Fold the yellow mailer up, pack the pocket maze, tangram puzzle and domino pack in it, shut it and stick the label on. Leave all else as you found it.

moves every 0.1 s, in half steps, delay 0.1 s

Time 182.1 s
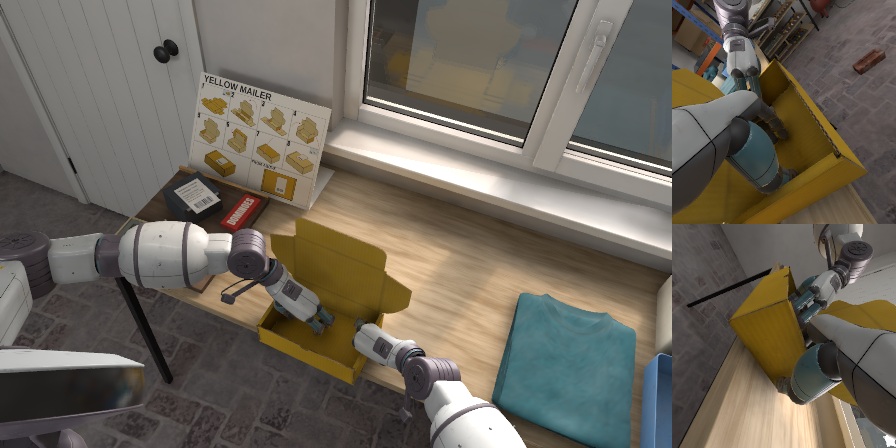C549 R534778401512576564412478543004t520547651i529570653m506573656e585714254 L491780413514598516411505545057t521481653i530404655m506403654e352717405

R498506501505504469500t503510497 Li501499500
R498510501506504467500t503508498i500496499
R501514502511504473500
R503518500516504484500t502508498i500496499
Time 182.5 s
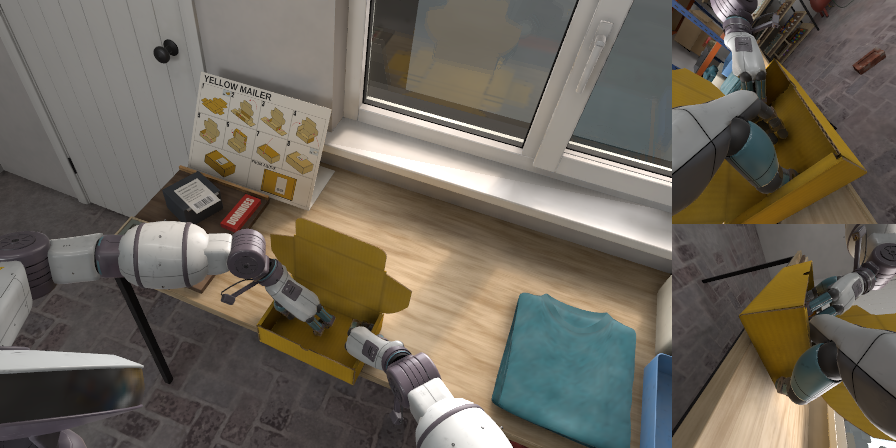C549 R534778401529569567410495544005t521546652i529571653m506571656e585715255 L491780413514598516411505545057t521481653i530403655m506403654e352717405

R503522500518502490500t502507498
R503526498517502493500i500496499
R503534498520502491500t501509497m501494497
R503540498524500488500i500497499 Lt501503501
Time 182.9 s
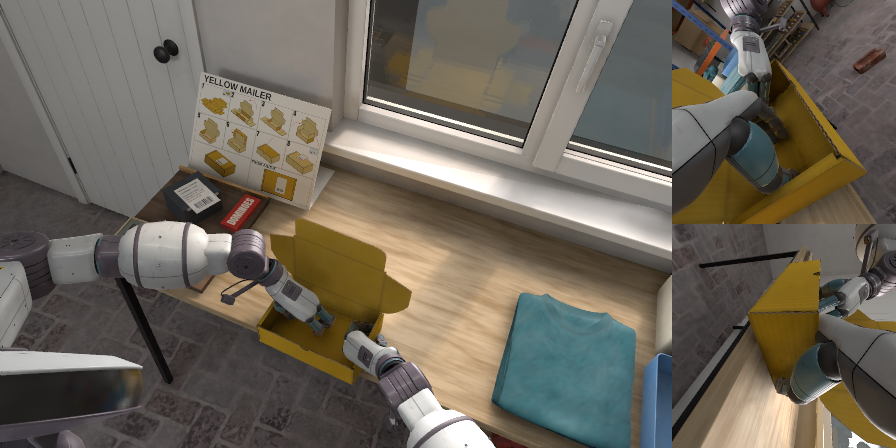C549 R534778401533562571411496545005t521545652i529571653m506571656e582721252 L491780413514598517411505545057t521480653i530403654m506403654e352717405

R506540498521500488500
Lt502503501
R508528504507498495500i500496499m500492497e485528486
R508514504493496505500i500496499m500492497e496506501 Lt502504501i501501500
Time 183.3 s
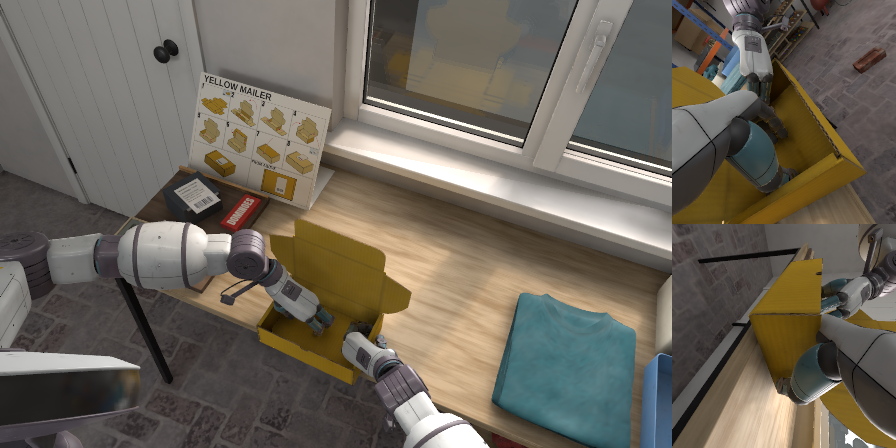C549 R534778401535561571411497546005t520546652i529571653m506572656e581723251 L491780412513598517411504545056t521479653i530402655m506403654e353717405

R507506507496496505500t502507498i500497499m500493497
R506502505497496502500t502505499i500498499m500495498 Lt502504500
R505500504497498502500t500502500i500499500m500498500
R506498505492500503500t499500500i500499500m501500500 Li501501501
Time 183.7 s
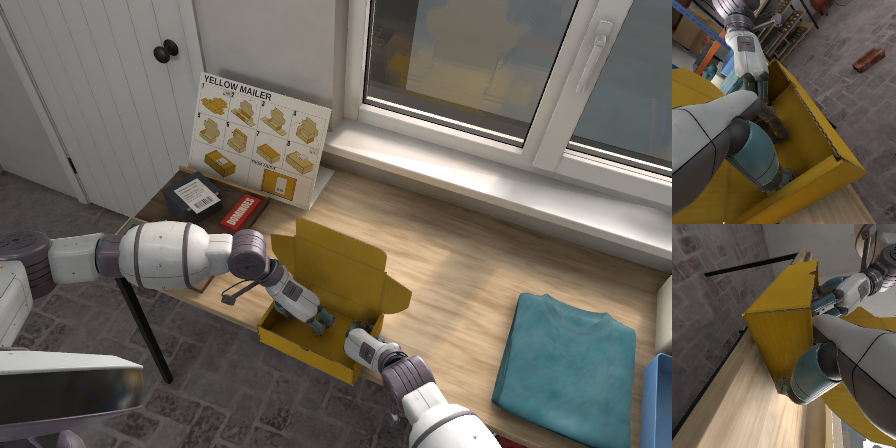C549 R534778401531568566410497544005t521546652i529572654m506572656e582721253 L491780412513598517411504545058t521481654i530403654m506403654e353717405

R506496505491500504500t499499500i500500499m500501500
R505494507491500504500i500500499
Rt500498499i500501499m500500499
Rt500497500i500502500m500502499
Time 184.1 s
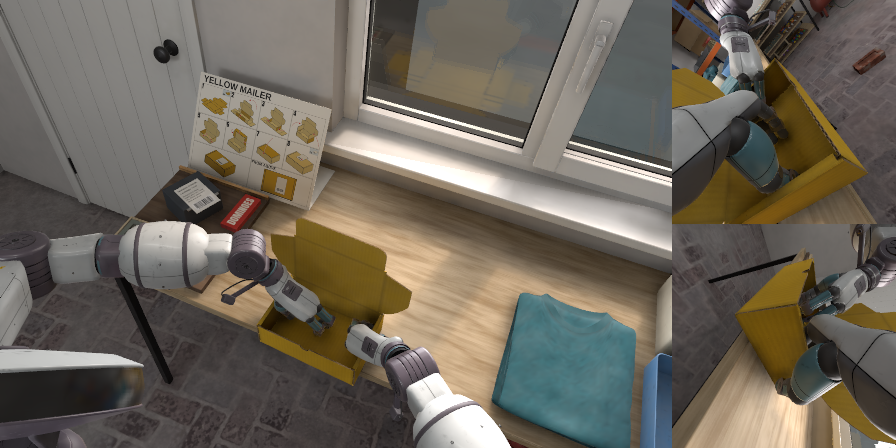C549 R535777402529573562411497545008t520545652i530573653m506574656e584718255 L491780412514598516411505545058t521481653i530404655m506403654e352717405

Rt500493501i500507501m500507499
Rt501493501i500508501m500510498
Ri500505501m500506499 Lt502502500
Rt501497501m500501500
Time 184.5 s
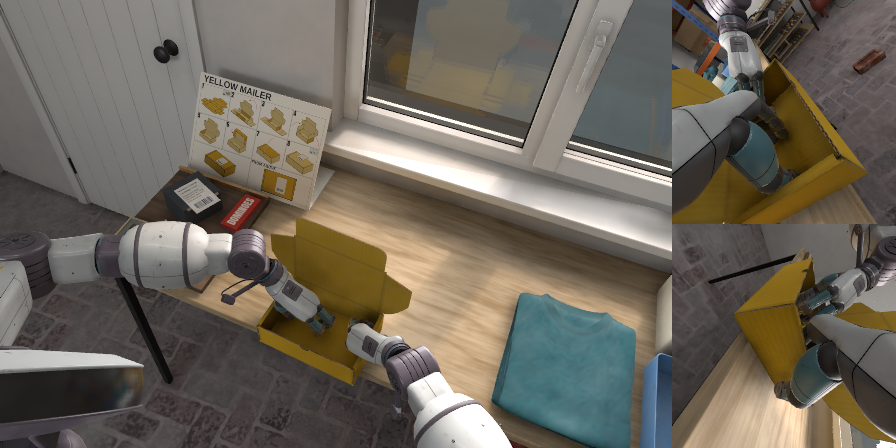C549 R535777401529573562411497545022t520538653i530580654m506581654e584718256 L491780412514598516411505545058t521482653i530404655m506403654e352717405

hold
R500506503
Lt502501501
Rt501499500
hold
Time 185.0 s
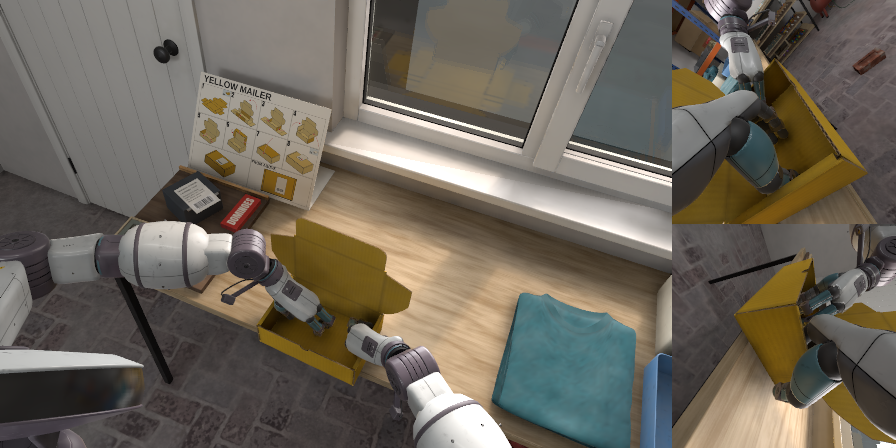C549 R534778402529573562411497545024t521536654i530581655m506581655e584718256 L491780412514598516411505545058t521482653i530404655m506403654e352717405

hold
R500486497489500505500t500499500i500501500m500501500 L497504502
R498470494479500508500 L499488506502500503500t502502500i500499500m500499500
R497458492473500507500t500498500i500502500m500502500 L515488511512508496500t501502500i500499499
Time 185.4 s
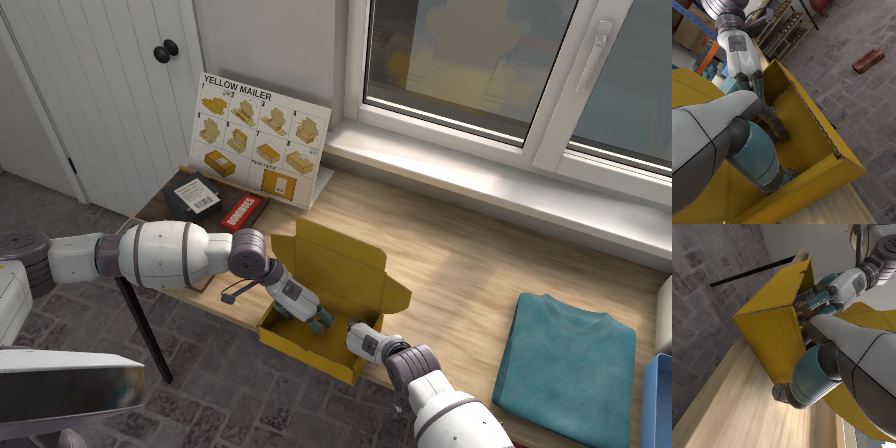C549 R534776401527576559411497545026t522535654i530581655m506581655e584717256 L491780413513598516411504545058t523482654i530403655m506403654e352717405

R494456487471500508500t500499500i500501500m500501500 L534496518523516491500t499501499m500498500
R492438481463500514500t500496500i500504500m500504500 L544506518528518488500t498500500
R494420477458502520500t500499500i500501500m500501500 L547506521530518487500i500498500
R512422475463510528500t500496500i500503500m500504500 L541508527525514490500t499500500m500499500
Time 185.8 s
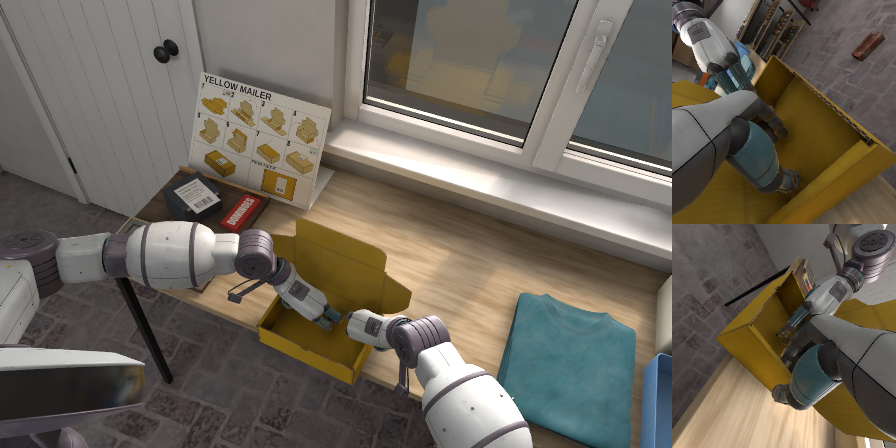C549 R533766397521589541411500545031t521532654i530584655m506584655e586710261 L498779417521593529416502554061t522483653i530402654m506401654e356717405

R534442472473520531500t500499500i500501500m500501500 L534506535517510493500e525500504
R559464469480530534500t500496500i500504500m500504500 L527504542509504496500e525496507
R572472467485538535500t500499500i500501500m500500499 L524504549503498498500e526496506
R579480467490540534500t500496500i500503500m500503500 L524504552502494499500
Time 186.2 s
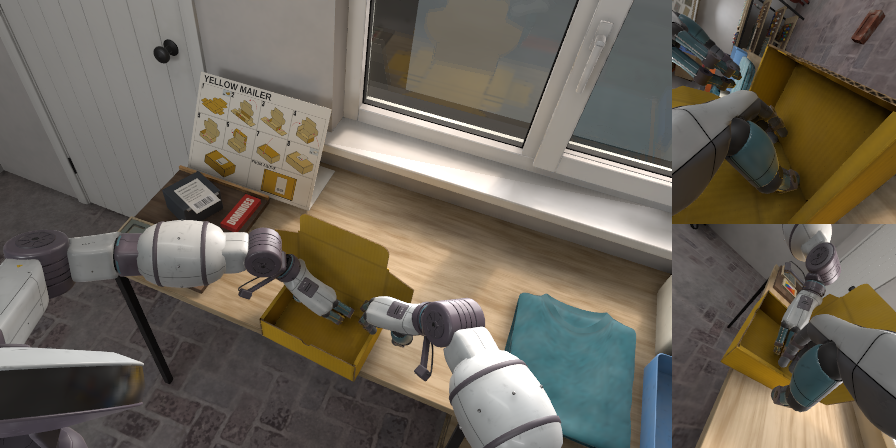C549 R539754390504597522420490559037t521530654i530587655m506587655e588704259 L505779424527588538419500559062t522483653i530401654m506401654e361718406

R580480468492540535500t500499500i500501500m500501500 L518496546t500502500i500498501m500498500
R578482468491540536500t500496500i500504500m500504500e506474432 L496468508501496502500t500504500i500495501m500495500
R576482466490540534500t500499500i500501500m500501500e505472433 L473434465t500502500i500498501m500498500
R576478466491540533500t500496500i500503500m500504500e502470437 L458412439t500504500i500497500m500496500
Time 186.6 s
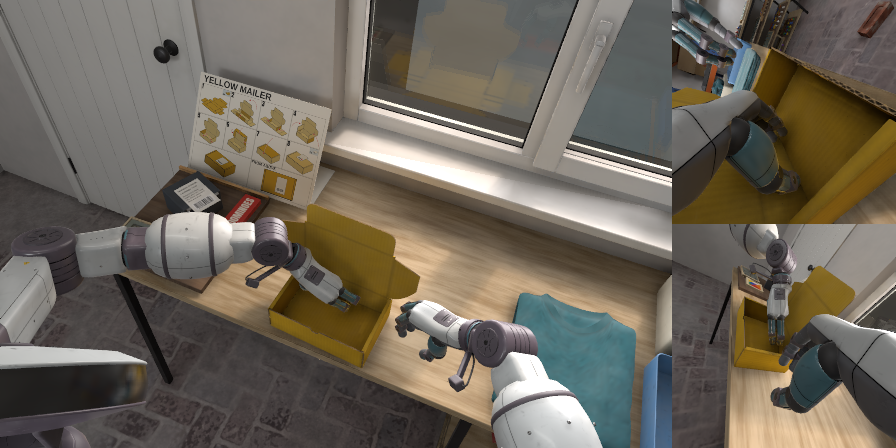C549 R555750383485597517444477580042t521527653i530590655m506589654e590700245 L507776430526589538417500556067t521485653i530397655m506398654e365716407

R577480463491540533500t500499500i500501500m500501500 L447414442t500502500i500499499m500499500
R577482463491540533500t500496500i500504500m500504500 L431434468491496504500t500505500i500496499m500496500
R578484465490540534500t500499500i500501500m500501500 L412458500484492509500t500502500i500499500m500499500
R576484466490540534500t500496500i500503500m500504500 L399480527478488510500t500505500i500496500m500496500e427466490
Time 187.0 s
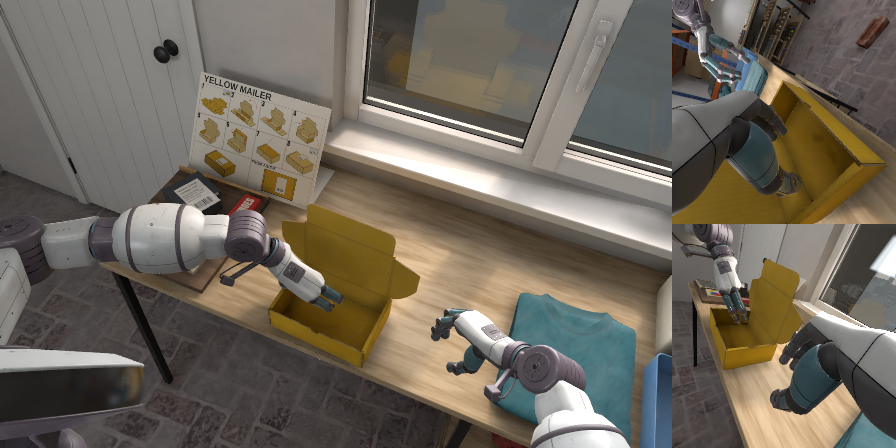C549 R569745375467593519475473593048t521524653i530592655m506592654e590694232 L495760420524590537416500555074t521489653i530395654m506395654e352709408

R570484468492536530500t500494500i500506500m500506500 L394494540475488513500t500502500i500499500m500499500
R544488479495524518500t500490500i500509500m500509500 L392500548475488513500t500505500i500496500m500496500
R519496492497510507500t501489500i500511500m500510500 L391500550476488514500t500502500i500499500m500498500
Rt501488500i500511500m500511500 L392502551476488514500t500505500i500495500m500495500e444478483
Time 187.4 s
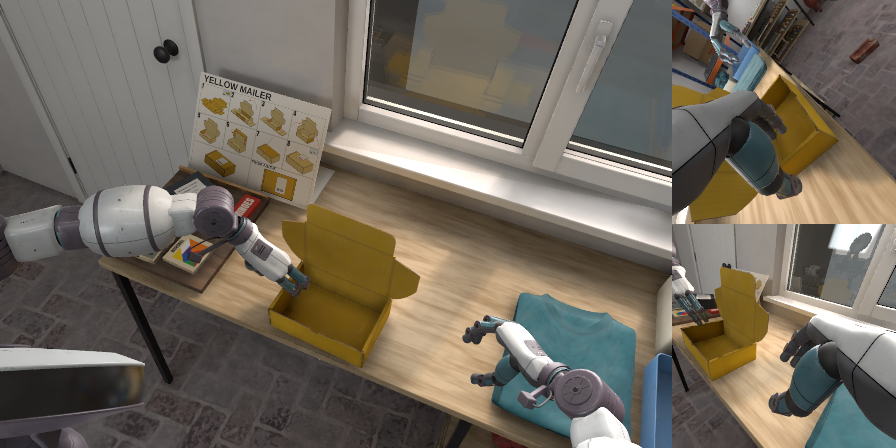C549 R581742370455587523500475597063t521517654i530600655m506600654e589689223 L473758428514596524412501548081t521493654i530392655m506392654e338704405

Rt500489500i500510500m500510500 L393502553476488514500t500502500i500498500m500498500e450476484
R498502501t500493500 L394500555481490511500t500505500i500495500m500495500e451480483
L397496555486494508500t500502500i500498500m500498500e452484480
L398494557493496505500t500505500i500495500m500495500e453484479
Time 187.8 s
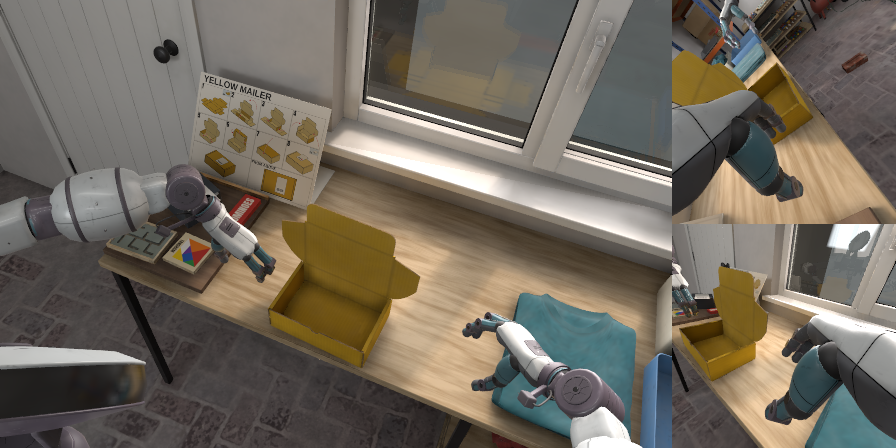C549 R581742370456587522500475597085t521505654i530611655m506611654e589689223 L451758438506599511409500542089t521497654i530388655m505388654e327700401

L399492561497496502500t500507500i500493500m500493500e456482479
L399494561497498502500t500510500i500490500m500490500e459484480
L401492562497498502500t500510499i500490500m500489500e466486482
L404492562t500510498m500489500e472488485
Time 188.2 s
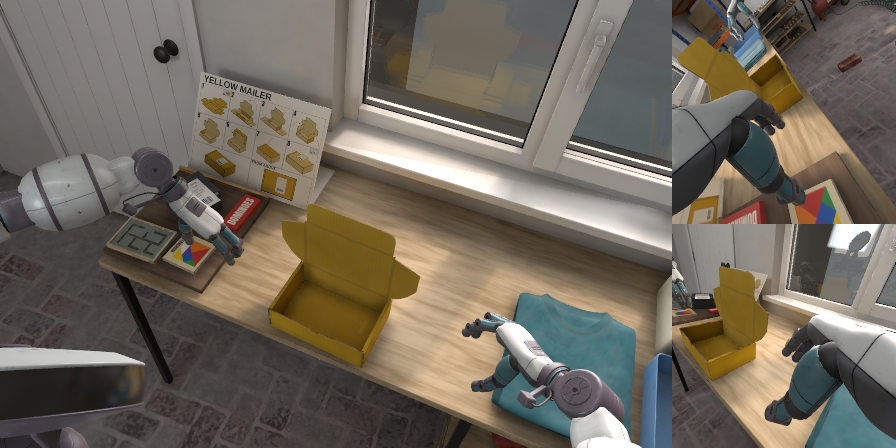C549 R581742370456587522500475597086t521504654i530611655m506611654e589689223 L430756451504600508408501540108t521506654i530378655m505379655e317696397

L403492563498498501500i500494499e476488487
L401492562498498501500e480490489
L401492562498498504500e484488491
L401492562498498504500e489488495
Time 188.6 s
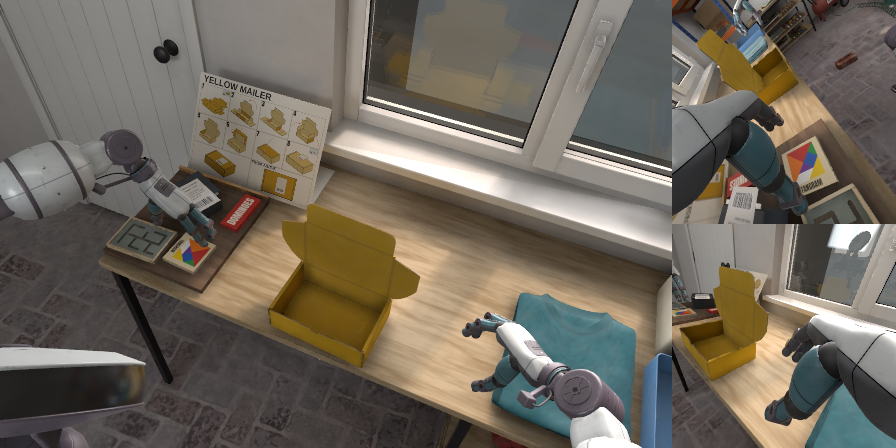C549 R581742370456587522500475597086t521504654i530611655m506611654e589689223 L410755464504600507408501539119t521514652i530372654m505370655e312694394

L409490559e494490499
L440494537e497494500
hold
hold
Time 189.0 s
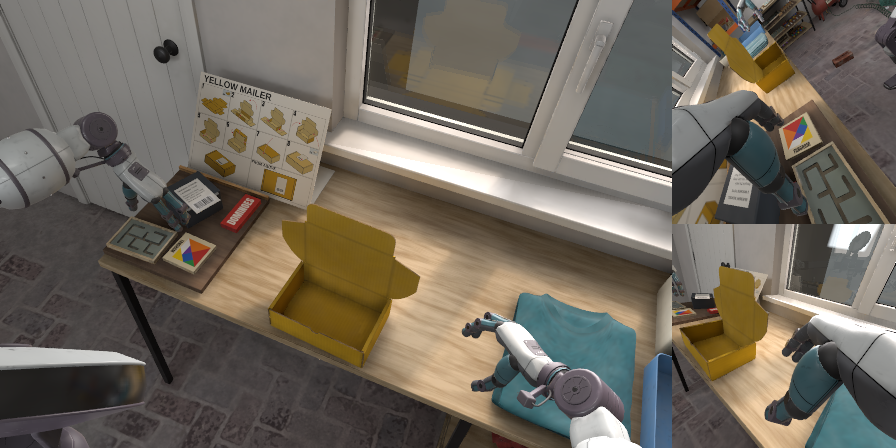C549 R580742370456587522500475597086t521504654i530611655m506611654e589689223 L395753473503600506408501538119t521514652i530372654m505370655e310692393

hold
L501500502
hold
R499498498
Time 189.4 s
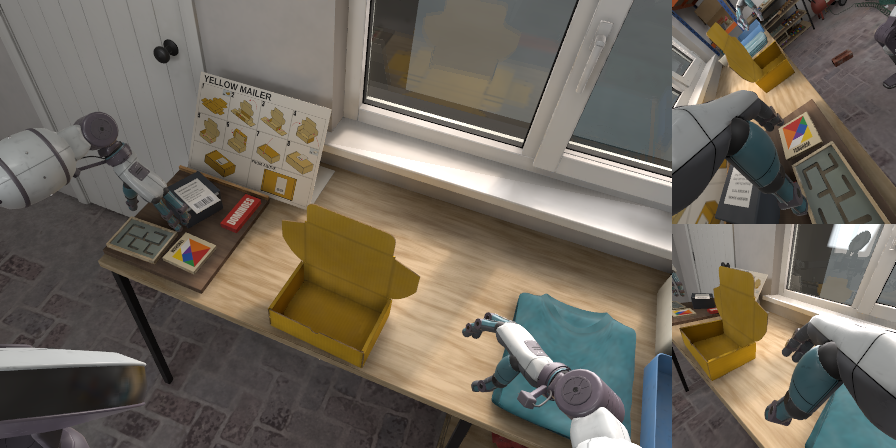C549 R581742370456587522500475597086t521504654i530611655m506611654e589689223 L395753473502600507408500538119t521514652i530372654m505370655e310692393

R499496498
hold
hold
hold
hold
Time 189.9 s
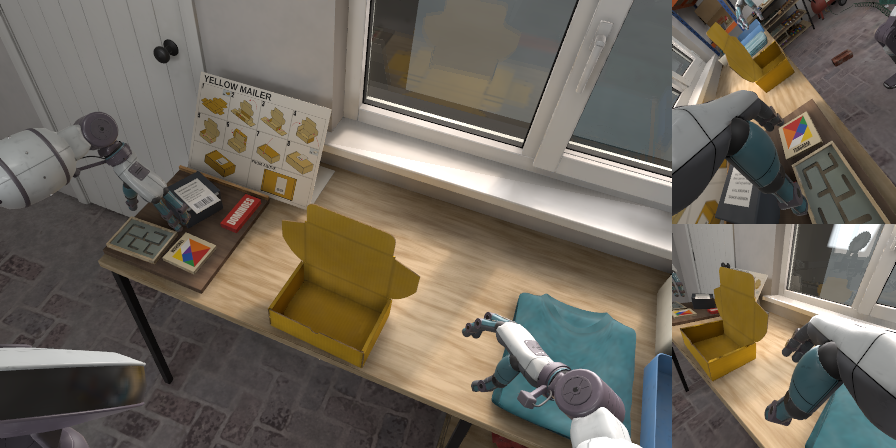C549 R581742370456587522500475597086t521504654i530611655m506611654e589688223 L395753473502600507408500538119t521514652i530372654m505370655e310692393

B500502500
B500509500
B500517500
B500525500
B500529500
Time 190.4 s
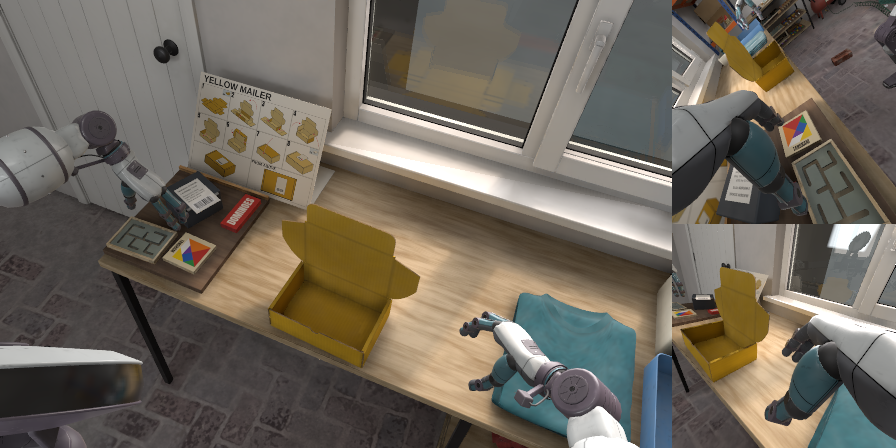C549 R578742371455587523500475597086t521504654i530611655m506611654e586688224 L393753474502600507408499538119t521514652i530372654m505370655e307692395

B500530500
B500527500
B500520500
B500511500
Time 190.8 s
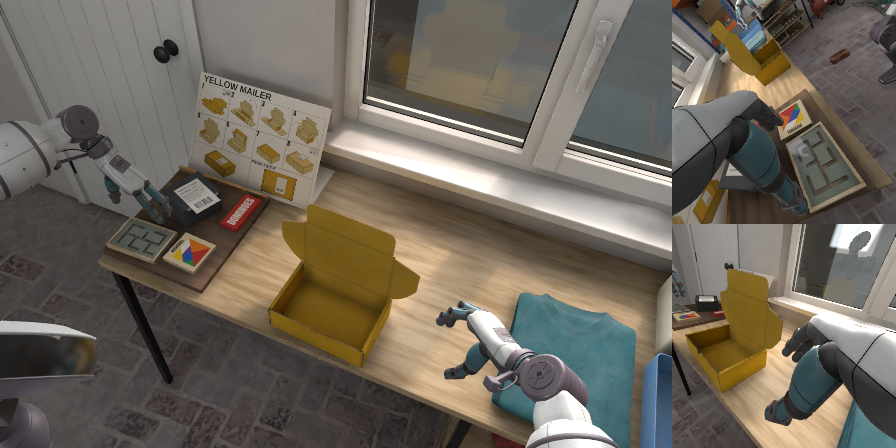C549 R567742377456587522500475597086t521504654i530611655m506611654e575688230 L381753480503600507408500538119t521514652i530372654m505370655e297692400

hold
R505502497
hold
hold
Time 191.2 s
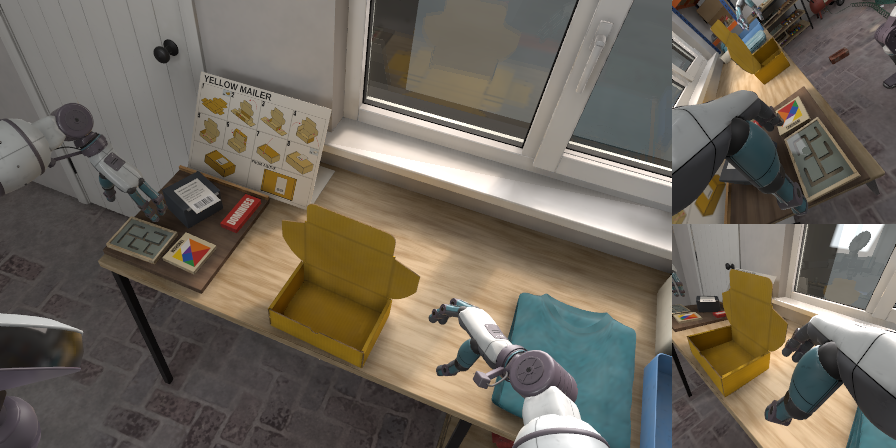C549 R564742378456587522500475597086t521504654i530611655m506611654e573688231 L379753481503600507408500538119t521514652i530372654m505370655e294692401

hold
hold
hold
hold
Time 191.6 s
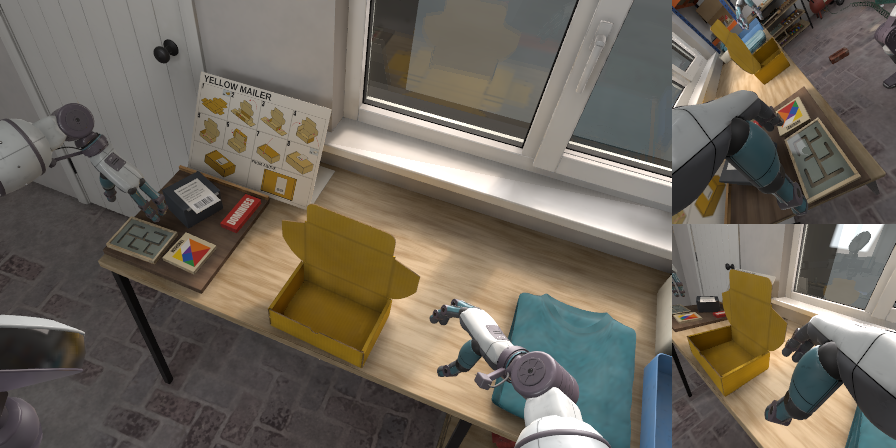C549 R564742378456587522500475597086t521504654i530611655m506611654e573688231 L379753481502600507408500538119t521514652i530372654m505370655e294692401

hold
hold
hold
hold
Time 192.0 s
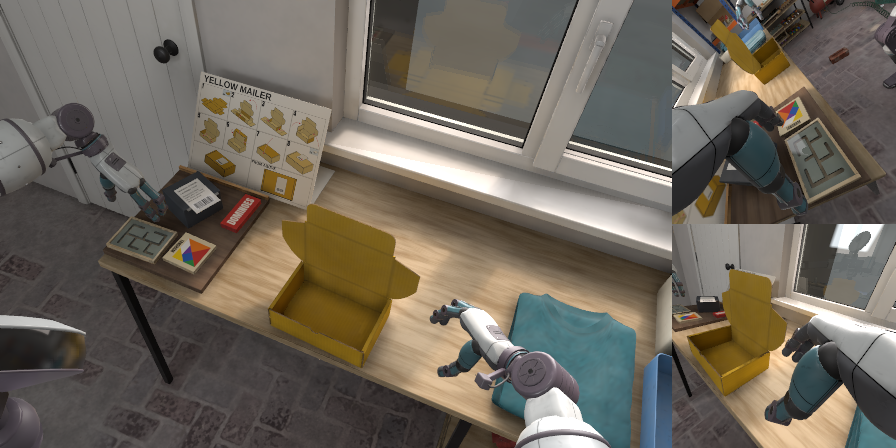C549 R565742378456587522500475597086t521504654i530611655m506611654e573688231 L379753481502600507408500538119t521514652i530372654m505370655e294692401

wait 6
Lt500504499i500493497m500498499
Lt501513494i499487494m500490494
Lt500522486i500474483m500483488
Lt501524482i500473481m500476482
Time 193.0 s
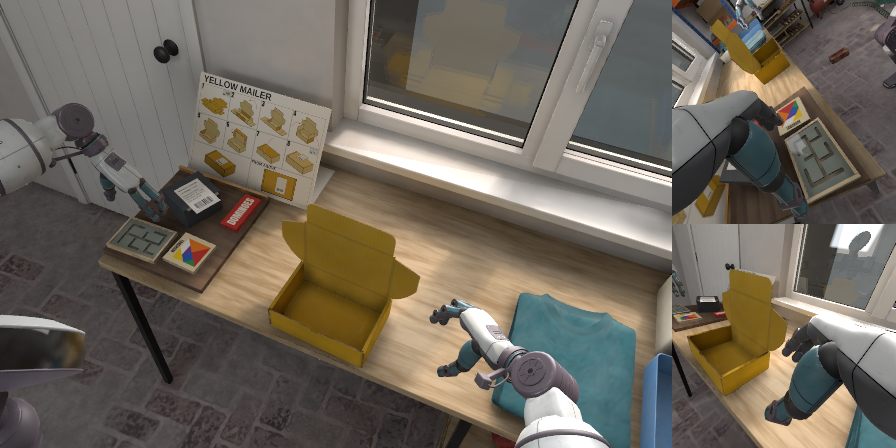C549 R565742378456587522500475597086t521504654i530611655m506611654e573688231 L379753481502600507408500538119t521519650i530369653m505367653e294692401

Lt501517485i500480482m501483486
Lt499509491i500490489m501489490
Lt499504496m500494494
Lt499502498
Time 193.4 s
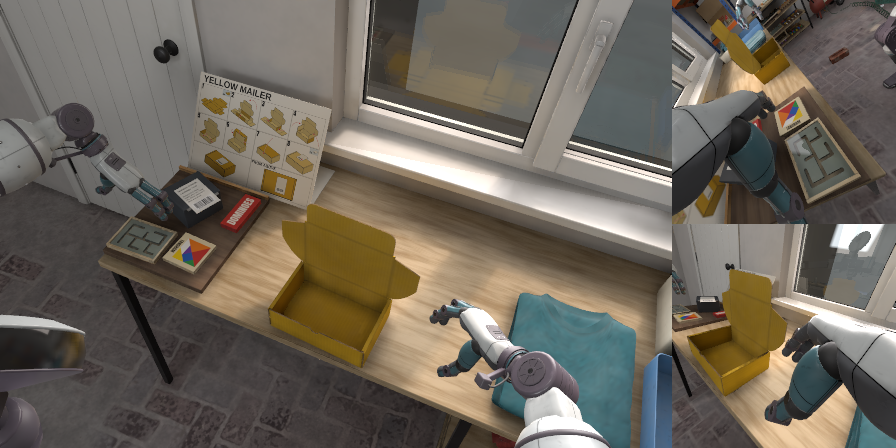C549 R565742378456587522500475597086t521504654i530611655m506611654e573688231 L379753481502600507408500538119t522543632i530342633m506344635e294692401

Ri500501500 Lt500501499
Rt500494500i500508498m500504500
Rt498478496i500523492m500517495
Rt499464488i500534485m500534487
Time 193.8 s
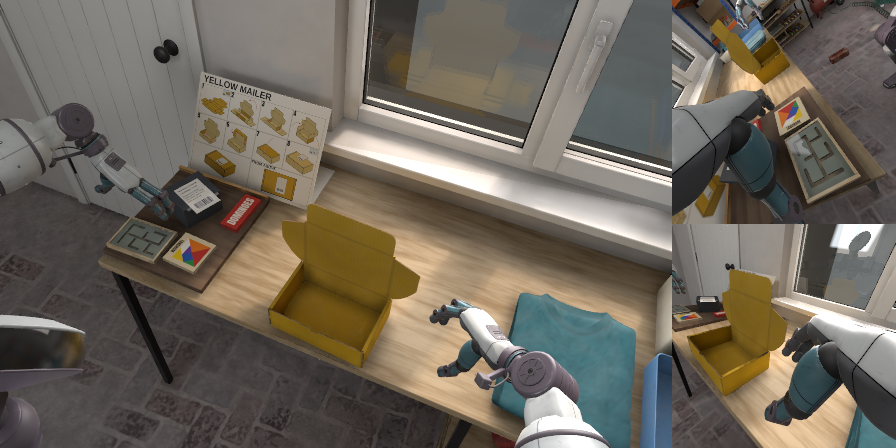C549 R565742378456587522500475597089t521503654i530613655m506612654e573688231 L379753481502600507408500538119t521545630i530340631m506340632e294692401

Rt500462481i500539478m500541480
Rt501472481m500528485
Rt499487488i500514490m500514491
Rt501495494m500507495
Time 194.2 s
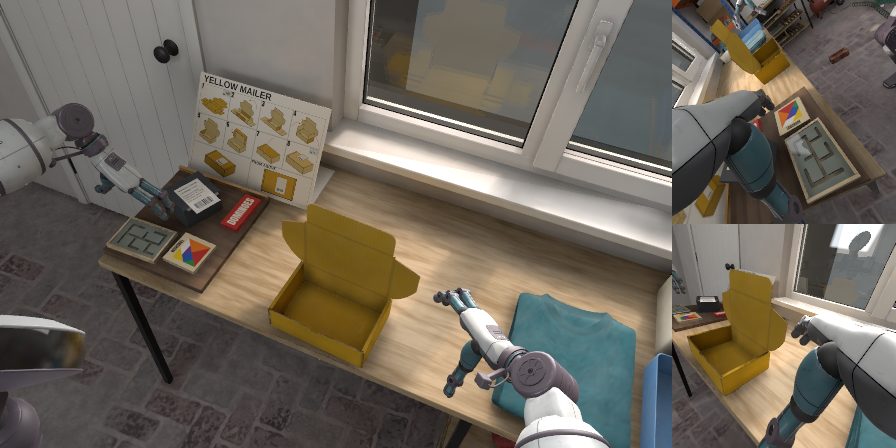C549 R565742378456587522500475597119t521461637i530655634m505654637e573688231 L379753481502600507408500538119t521545630i530340631m506340632e294692401

Rt500498497
hold
Rt500499499
L500504500t500498501i500502502m500501502
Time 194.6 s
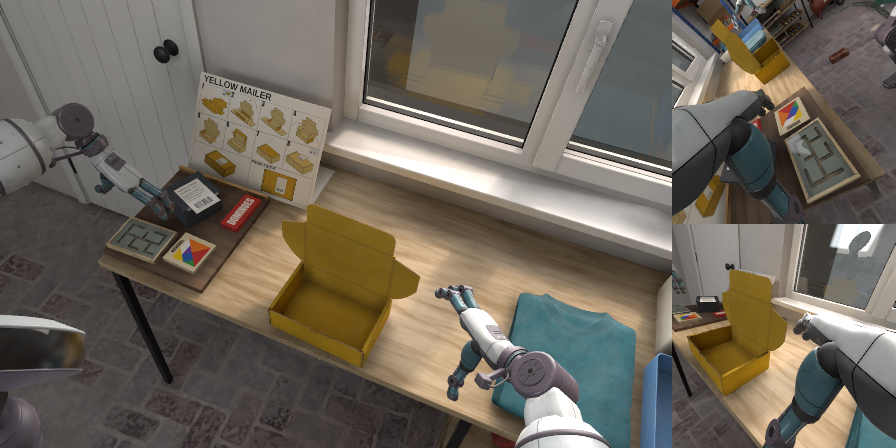C549 R565742378456587522500475597119t521456630i530659631m505660632e573688231 L379753481502600507408500538119t521545630i530340631m506340632e294692401

L500526500t500499500i500501501m501500500
L503550500t500496503i500504502m500502500
L503566500t500499501i500502502m500502502
L504566502t500495504i500504505m500505506
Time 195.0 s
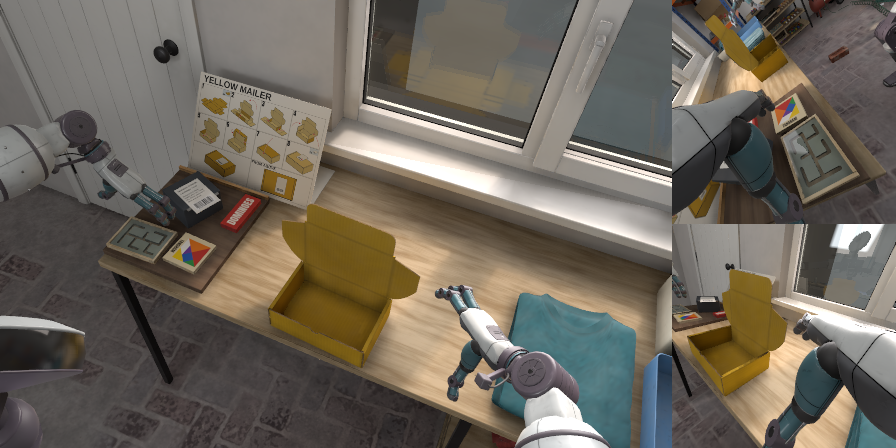C549 R565742377456587522500475597119t521455630i530659631m505660632e573688231 L379760481502600506408500538119t521542632i530343633m506341632e295694401

L503566500t500496504i500504504m500508508
L503560500i500505505m500505505e508516501
L502538499t500496505i500506505m500506505
Lt500496505
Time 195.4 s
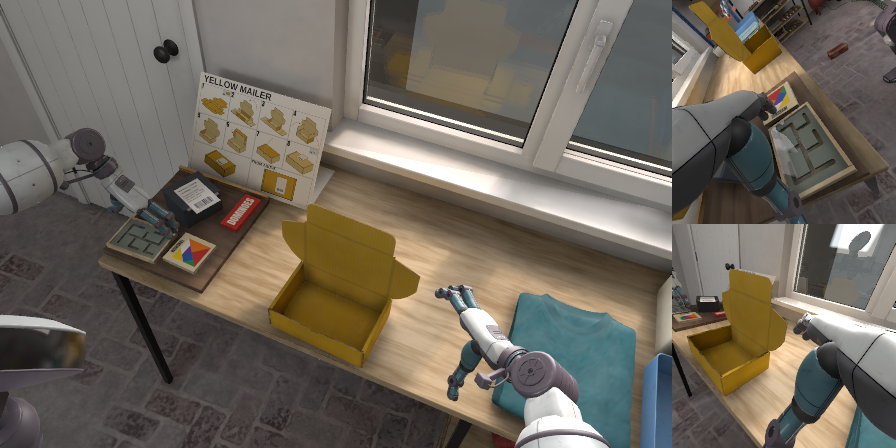C549 R565742378456587522500475597119t521455630i530659631m505660632e573688231 L380773481502600506408500538119t521538636i530348638m506348640e297699401

L500500500t500496504
Lt501496502i500504502m500502500
Lt500502499i500501500m500500499
Lt500499500m500499500
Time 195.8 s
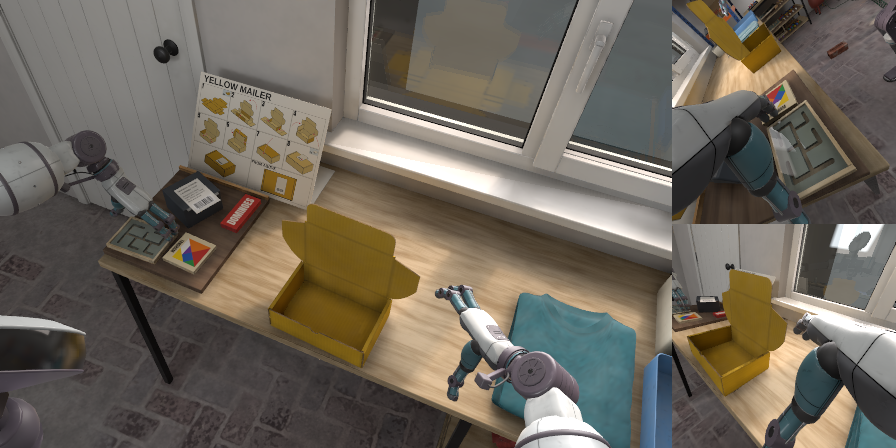C549 R565742378456587522500475597119t521455630i530659631m505660632e573688231 L380773481502600507408500538119t522533640i530353642m506352642e297699402

L500498500t500497501i500503501m500502501
Lt500490505i500508504m500505502
Lt499500500i500499499m500501500
Lt500503498i500495498m500497499
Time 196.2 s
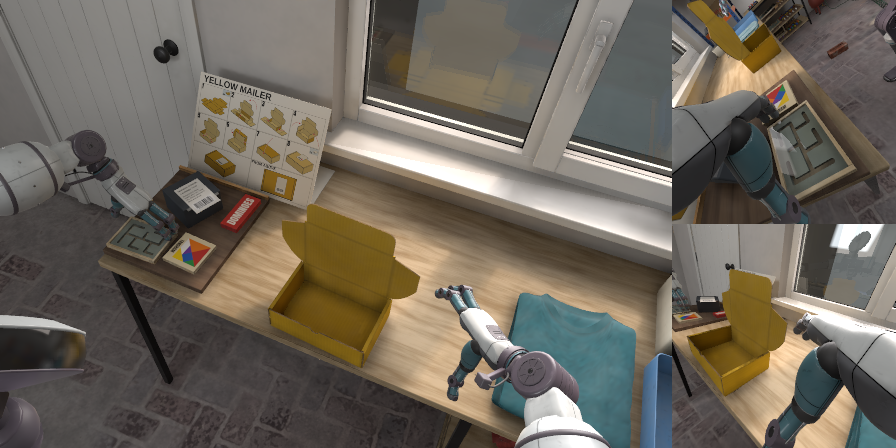C549 R565742378456587522500475597119t521455630i530659631m505660632e573688231 L380773481502600507408500538119t521528643i530358644m506355643e297699402

Lt500505497
hold
L494506485
L484518460500498500500
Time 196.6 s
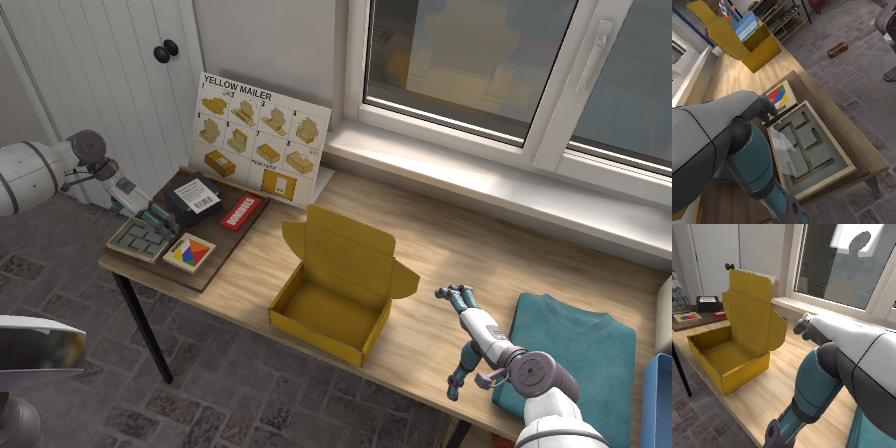C549 R565742378456587522500475597119t521455630i530659631m505660632e573688231 L380773481502600507408500538119t522530642i530351641m506351642e297699402

L481522455
L482518474
L488510496
L485508506
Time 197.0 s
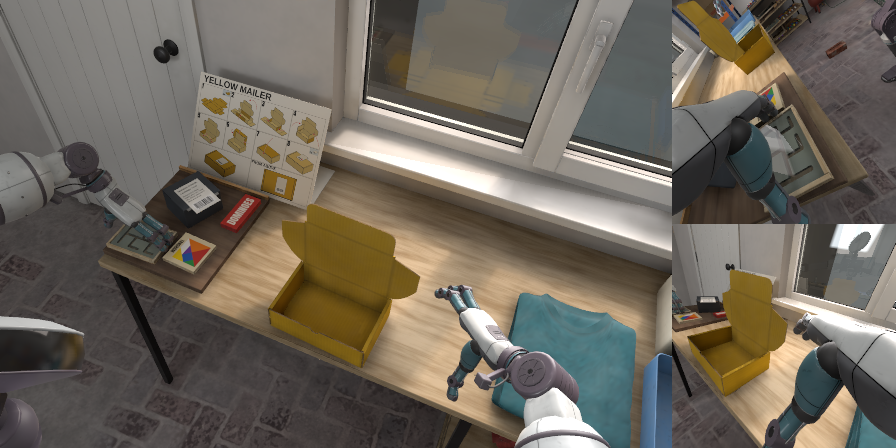C549 R564742377456587522500475597119t521455630i530659631m505660632e573688231 L376776475502600507407499537119t522531641i529351641m506351642e291699397

L486504508i501502501
Lm500502501
L497498500
L503488498i500503502
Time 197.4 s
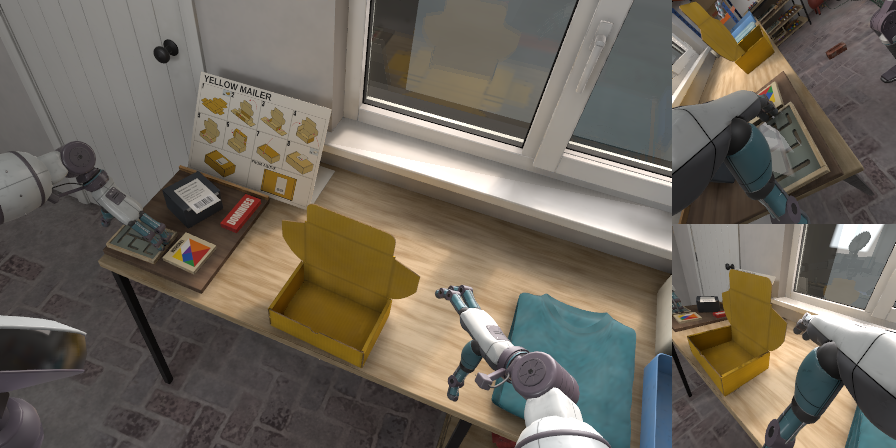C549 R565742378456587522500475597119t521455630i530659631m505660632e573688231 L375777476503600507407500537119t520532641i530350640m506349641e291699397

L506484498m500503502
Lm500501501
Li500499500m500500499
Li500499499m500499499
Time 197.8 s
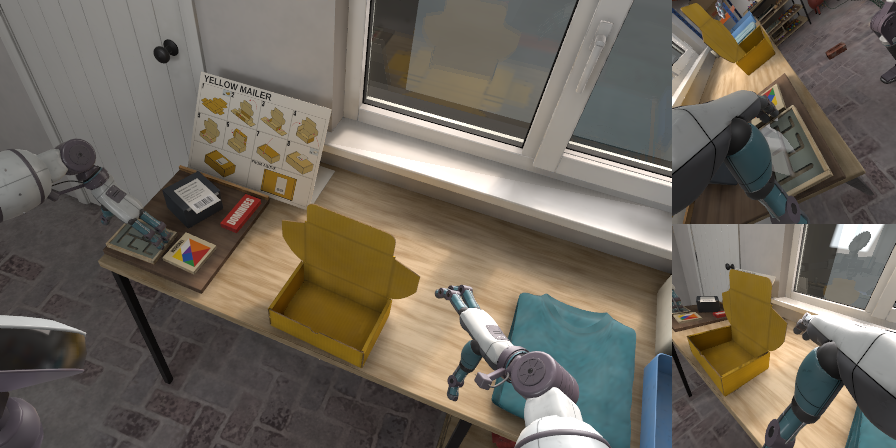C549 R565742378456587522500475597119t521455630i530659631m505660632e573688231 L375774475502600507407500537119t520532641i530353642m506352643e290698397

hold
L507500507
L521502520
L528508527
L524516524500502500500
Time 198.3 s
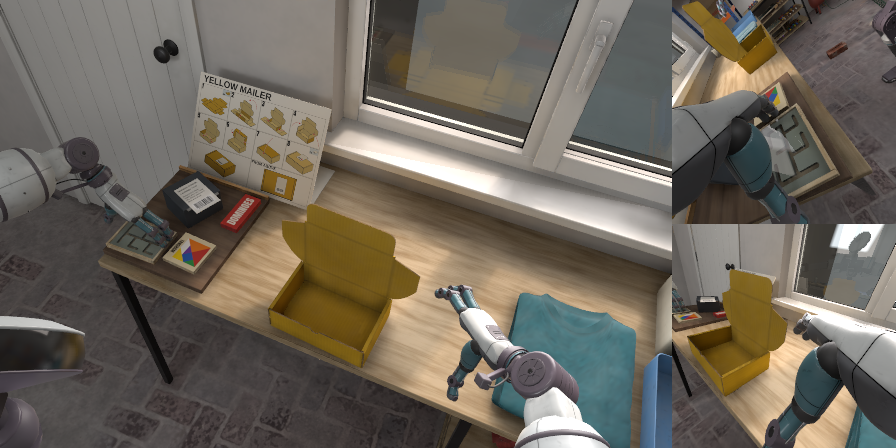C549 R564742377456587522500475597119t521455630i530659631m505660632e573688231 L378775478502600507407500537119t520532641i530352641m506351642e292699398

L516522516e524506513
L507522507
L503516500
hold
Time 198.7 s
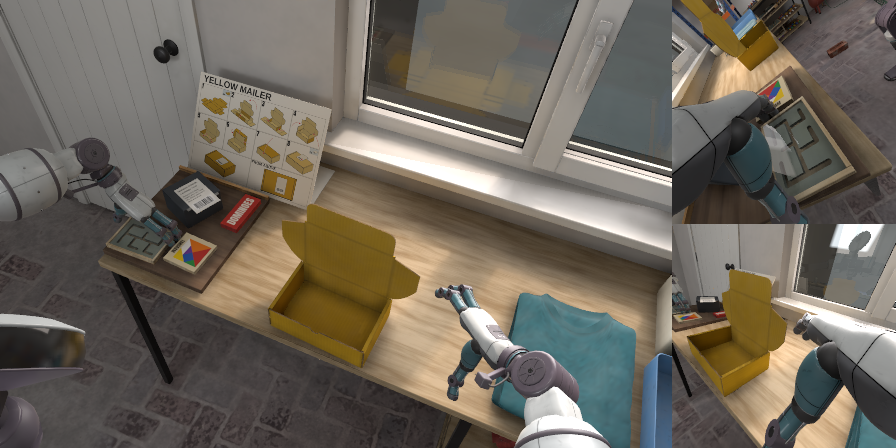C549 R565742378456587522500475597119t521455630i530659631m505660632e573688231 L381779481503600506408500538119t520532641i530352641m506351642e298701401

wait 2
Lt501498501i500501501m500502501
Lt501495503i500505504m500505504
Lt501491505i500508506m500508506
Lt501489507i500510507m500511508
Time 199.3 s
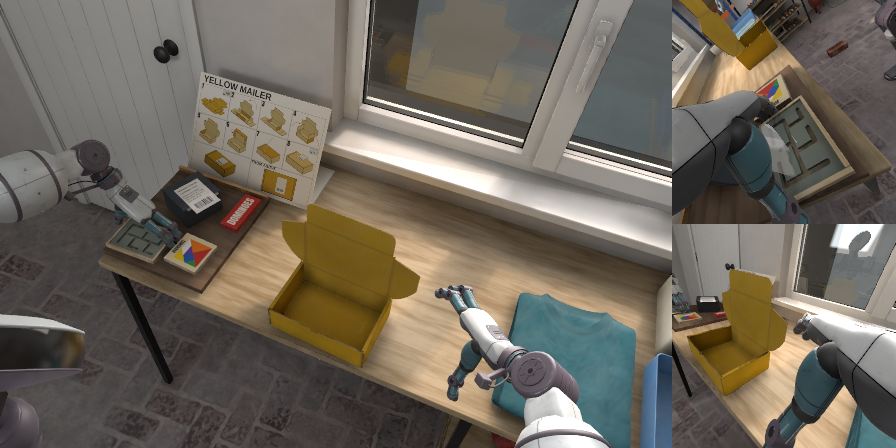C549 R565742378456587522500475597119t521455630i530659631m505660632e573688231 L381780480503600507408500538119t521531642i530353642m506352643e298702401

Lt500496503i500500499m500501499
Lt500498500i500502499m500501498
Lt501492502i499506501m500503498
L498504501t501490503i499510504m500505501
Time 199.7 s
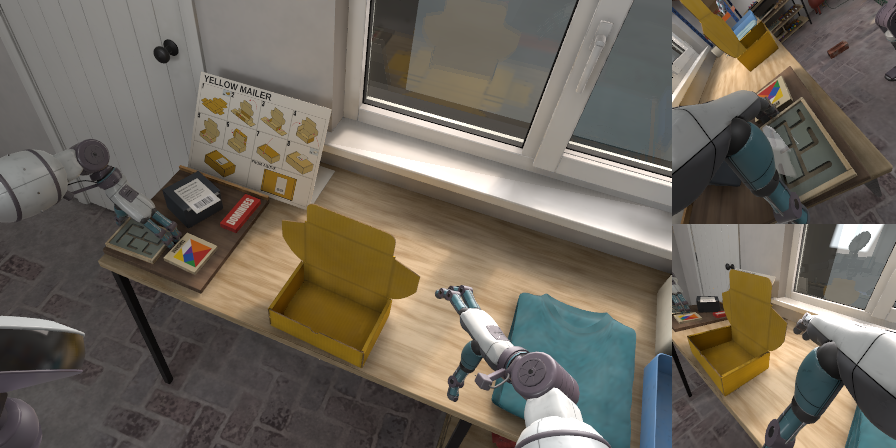C549 R565742377456587522500475597119t521455630i530659631m505660632e573688231 L381779480503600507408500538119t521526645i530356644m506354644e298702401

Lt501490503i499511505m500508503
Lt500489503
L498502501i500511505
L498500501t500489504
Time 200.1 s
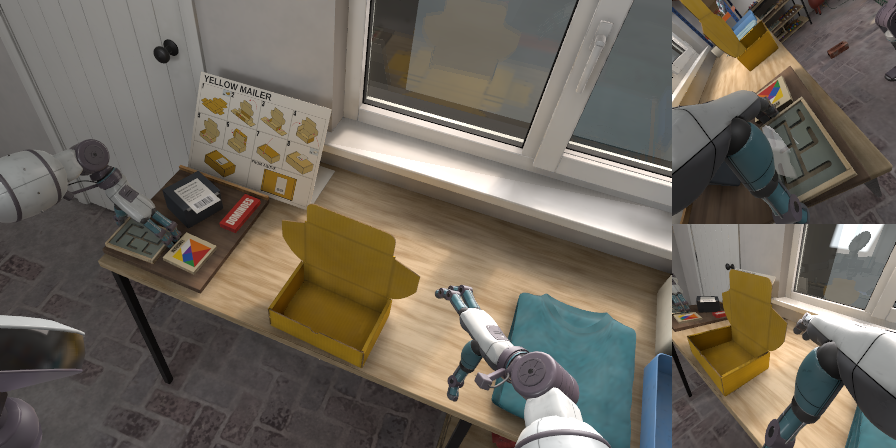C549 R565742377456587522500475597119t521455630i530659631m505660632e573688231 L381779480503600506408501538119t521524645i530357645m506357645e298702401

L498492501m500505502
L497474500
L500456500
L500446500
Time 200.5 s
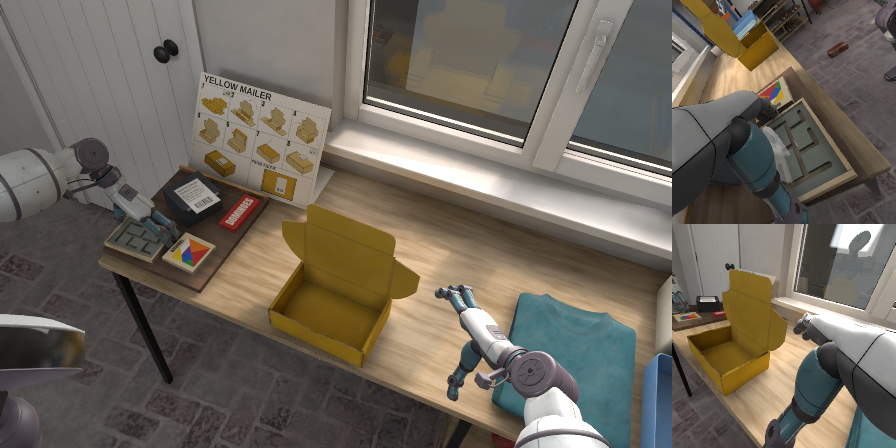C549 R565742378456587522500475597119t521455630i530659631m505660632e573688231 L380777480503600507408500538119t521525645i530358646m506358646e297701401

L502448499
L500466500
hold
hold
